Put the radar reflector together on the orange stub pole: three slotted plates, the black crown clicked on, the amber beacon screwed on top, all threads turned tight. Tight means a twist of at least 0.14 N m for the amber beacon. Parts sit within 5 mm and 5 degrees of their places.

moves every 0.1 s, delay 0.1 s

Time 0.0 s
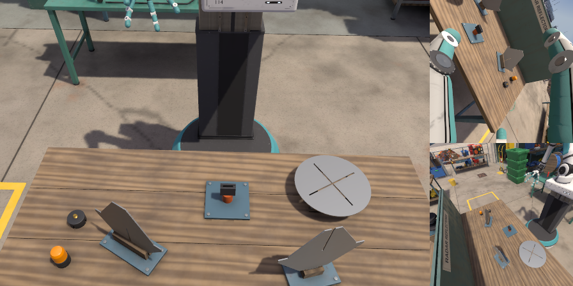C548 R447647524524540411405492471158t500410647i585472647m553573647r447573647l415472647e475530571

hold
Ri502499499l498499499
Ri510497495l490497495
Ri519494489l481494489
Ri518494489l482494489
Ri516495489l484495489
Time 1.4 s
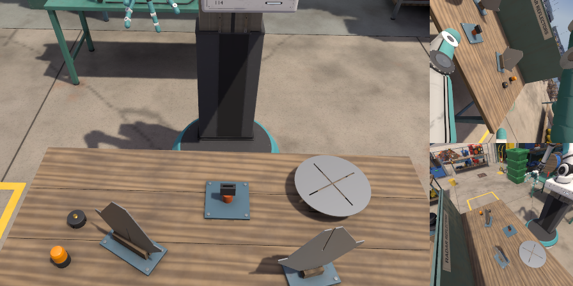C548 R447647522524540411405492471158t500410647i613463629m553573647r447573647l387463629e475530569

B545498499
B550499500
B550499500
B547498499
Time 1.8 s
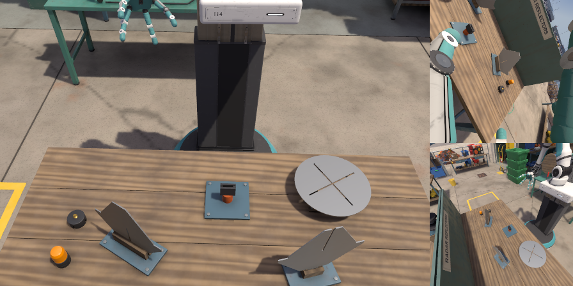C548 R446647498524540411405492471158t500410647i613463629m553573647r447573647l387463629e474530545

B540498499
B531499500
R500499502 B519500500
B508500500
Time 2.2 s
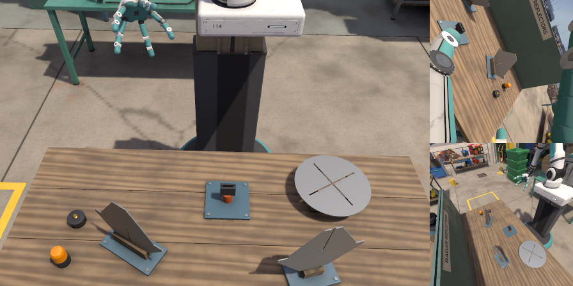C548 R446647484524540411405492471158t500410647i613463629m553573647r447573647l387463629e474530533

hold
hold
hold
hold
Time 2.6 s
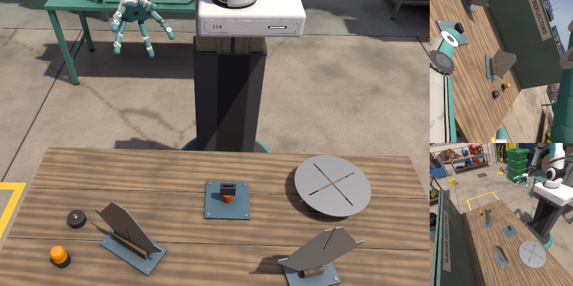C548 R446647485524540411405492471158t500410647i613463629m553573647r447573647l387463629e474530531

R502500496
R510501488502496500500t500504500m498497500r502497500
R520502478504491500500t500507500m496494500r504494500
R528503467505488500500t500510500m494492500r506492500
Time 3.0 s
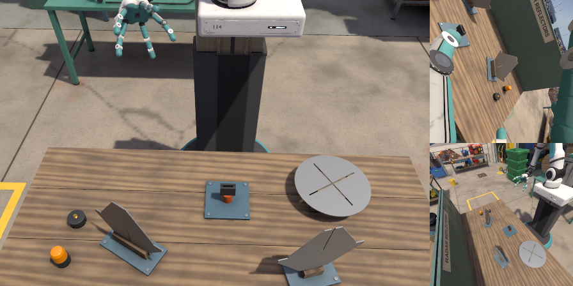C548 R448648481527541413406493467158t500413647i613463629m551571647r449571647l387463629e474530530

R533503461506486500500t500510500m494492500r506492500
R535503459506485501500t500509500m494492500r506492500
R536502459506485501500t500507500m494491500r506491500
R536502459507486501500t500505500m494491500r506491500
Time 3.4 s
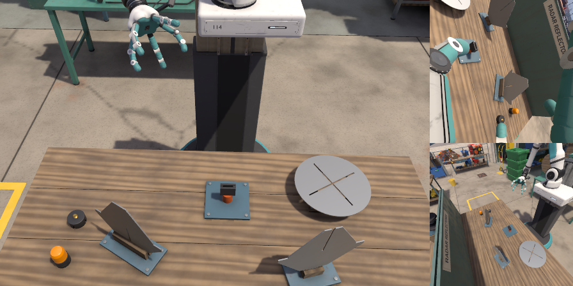C548 R463649465544549425415496447134t500425647i613463629m544561647r456561647l387463629e478528519

R535501459506486502500t500505500m494491500r506491500
R535501459506486503500t500506500m493491500r507491500
R535501460506487503500t500507500m493491500r507491500
R535501459505487503500t500508500m493491500r507491500
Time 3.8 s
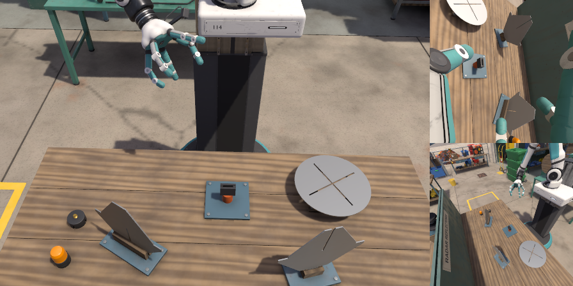C548 R481651445558558443430500429108t500433647i613463629m535548647r465548647l387463629e487526507

R535500459504487504500t500508500m493491500r507491500
R536500459504487504500t500508500m493491500r507491500
R536500460505487504500t500508500m493491497r507491497
R535501459504488505500t500509500m493490493r507490493
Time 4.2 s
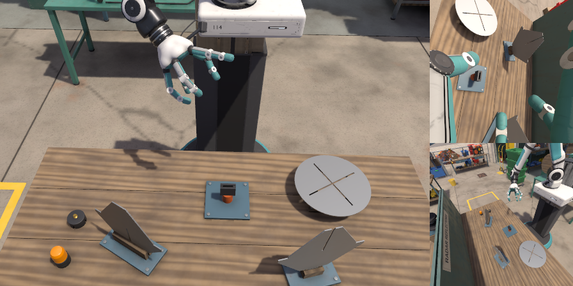C548 R494651430563565458443501418087t500442647i613463629m528539647r472539647l387463629e492526500

R535501459503488505500t500510499m493490489r507490489
R536501460503488505500t500510499m494491489r506491489
R535501459502489506500t500511495m494492492r506492492
R535501460502489506500t500511491m494492496r506492496
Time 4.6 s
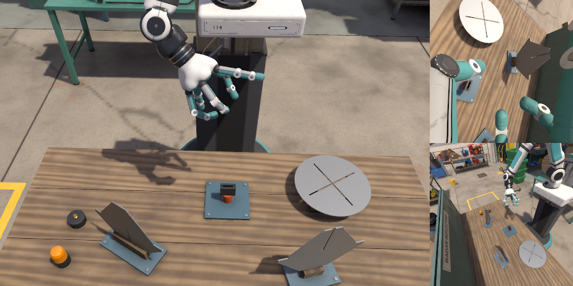C548 R510652413564572474459503409059t500454646i613463629m519527635r481527635l387463629e497528489

R535501460501489506500t500511489m494492499r506492499
R536501460501489505500t500510491m497495500r503495500
R536501461500489505500t500510495m497496500r503496500
R535502461500489506500t500509498
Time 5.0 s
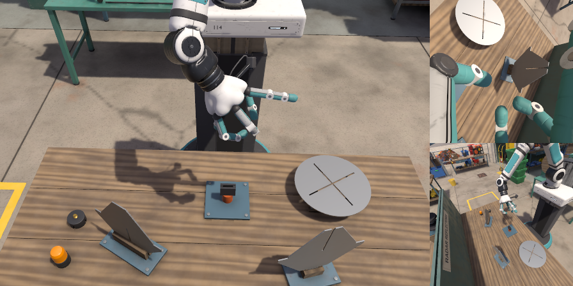C548 R526654395561578486475502403036t500468634i613463629m514519633r486519633l387463629e503533477

R535502461499490506500t500507499
R535503461498490506500t500505500
R535504461498490505500t500503499m499499499r501499499
R535505461498491505500t500504498i498501502m498498498r502498498l502501502
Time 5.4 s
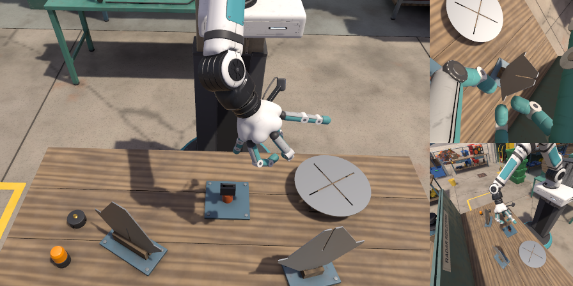C548 R543656376554584496493500400027t500477633i613463629m512517633r488517633l387463629e512544462

R535506462497491505500t500501500i500501500m501500500r499500500l500501500
R535508462496491505500i500500499m501501500r499501500l500500499
R534511463496490504500i501499499m501501501r499501501l499499499
R532517465496490504500i501499499l499499499
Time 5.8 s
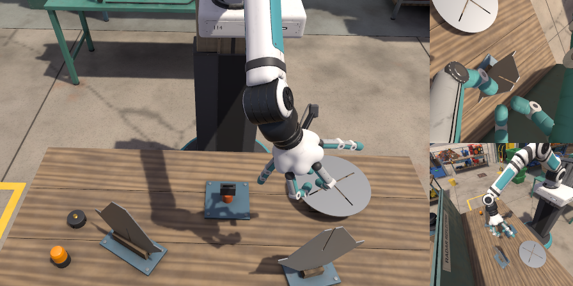C548 R558660359548588500508496400026t500479633i612464629m512517632r488517632l388464629e521558450

R528522468495491504500
R522522475495493503500
R515518483496495501500i501500499
R507510492
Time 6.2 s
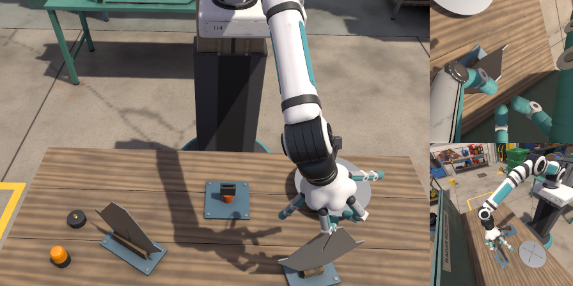C548 R569670347543590501520491402027t500479633i611464631m513517633r487517633l389464631e527575441

hold
R499498501499500500500
hold
R499501501
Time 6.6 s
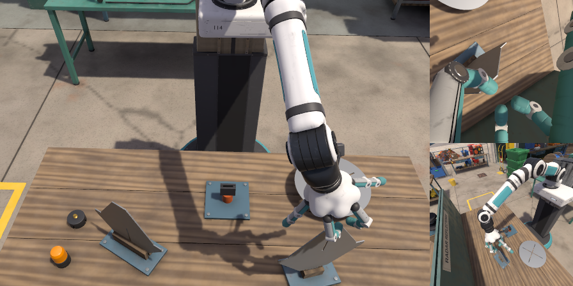C548 R569671347543590500520490403027t500479633i611464631m512517633r487517633l389464631e528577441

R498511502
R497523503500501500500
R497531504
R498534503t500502500i501500499m499499500r501499500
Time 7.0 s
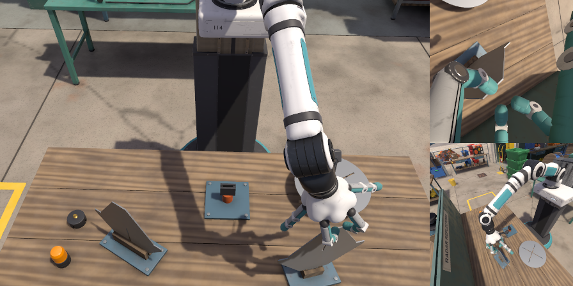C548 R569678347543590500520490402027t500479633i611464631m512517633r487517633l389464631e528579440

R498533502t500505500m497496500r503496500
R499532502t500505500
R499527501t500502498i502499498m498498498r502498498
R499521501t500508494i500499500m495494495r505494495l501500501
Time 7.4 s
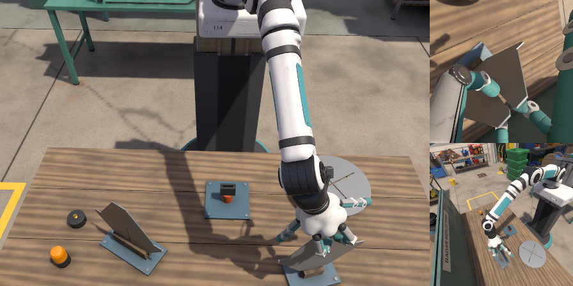C548 R569692347543590500520491402018t500483633i610464632m510514633r490514633l389464631e528587438

R499511501t500501499i502499498m499499499r501499499l498500498
Rt500505498i500501500m497496498r503496498l500501500
Rt500506496i497501503m496495496r504495496l503501502
Rt500507496i494502505m496494496r504494496l506502505
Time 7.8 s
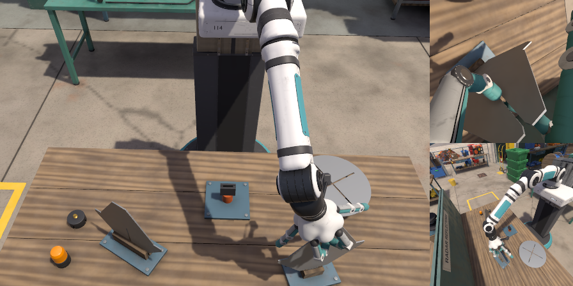C548 R569697347543590500519490402007t500489628i610464632m507510629r493509629l392465634e528591437

Rt500495504i503499497m502503503r498503503l496498496
Rt500492506l495498495
R498499502t500492506i505498495l493498494
R498498503t500498502l496499497
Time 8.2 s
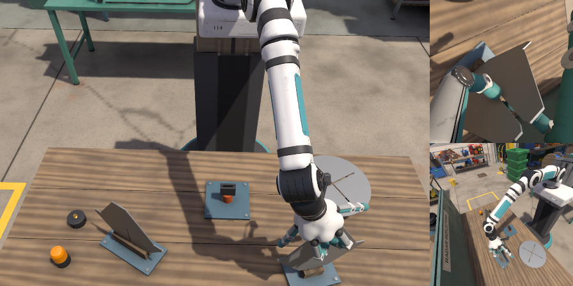C548 R569697347543590500519490402014t500484633i612464630m509512632r491511632l393465635e528591437

hold
Rt500501499l496499497
Rl496499496
Rl497499497
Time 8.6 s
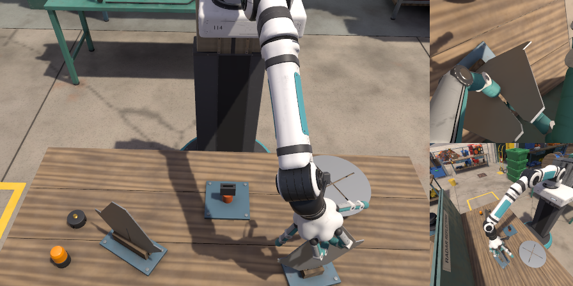C548 R568697348543590500519490402015t500484633i613463629m509512632r491512632l390464632e528591437

Rl497499497
hold
Rt500503500m499498500r502498500l498499498
Rt500505500m497496500r503496500l498499498
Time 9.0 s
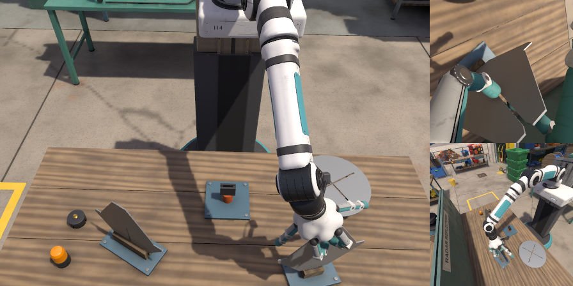C548 R568697348543590500519490402015t500484632i613463629m509512632r491512632l389464631e528591437

Rt500505500
Rt500505500m497496500r503496500
Rt500505500m497496500r503496500
Rt500505500m496496500r504496500
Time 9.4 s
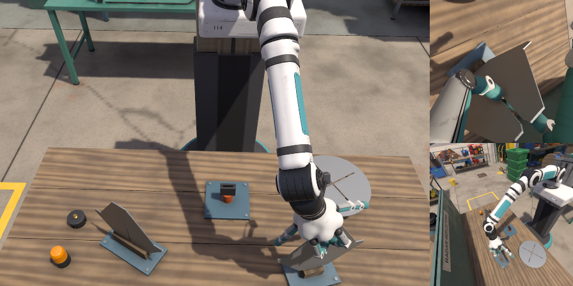C548 R568697348543590500519490402005t500491633i613463629m507508633r493508633l388464630e528591437

Rt500502498m498498498r502498498
Rt500510490i497501503m493491490r507491490l501500501
Rt500518481i495502504m488485482r512485482l504501504
Rt500521477i494502505m486483478r514483478l507502506
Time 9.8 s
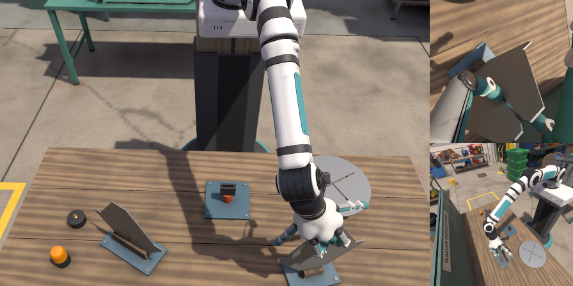C548 R568697348543590500519490402002t500492632i612464630m507507633r494507633l389464631e528591437

R499493501i494502505r513483479l507502506
R499481501t500521477i494502505m486482478r513482479l506502505
R498469502i494502505l506502504
R494462506500501500500i494502504
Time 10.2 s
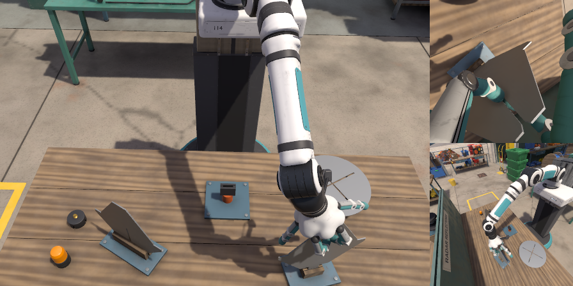C548 R568690348543590500519490402002t500493632i603466637m506507633r494507633l397466638e528586438

R488463513500502500500i494502504l503501502
R478469523500503500500i494502504m487481478l505502503
R470477531500504500500i493502504l506502504
R466482535500505500500i493502504
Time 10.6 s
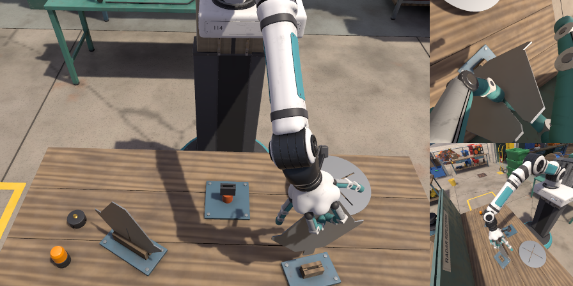C548 R562678355543590498516490402002t500493632i597468641m506507633r494507633l402468641e525572443

R465486536500505500500
R465489537500504500500i495502502l502501501
R465490537500504500500
R465491537500504500500
